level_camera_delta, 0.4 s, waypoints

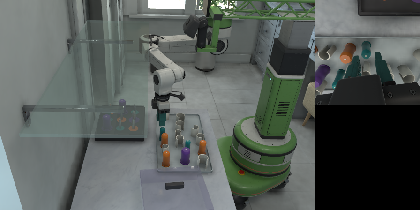R 41 819 1184, 0 100 0, -21 0 98, 32. Base. Camera 929, 1 53 85, 100 -3 0

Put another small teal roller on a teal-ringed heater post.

R507559497500499500500 B500500500
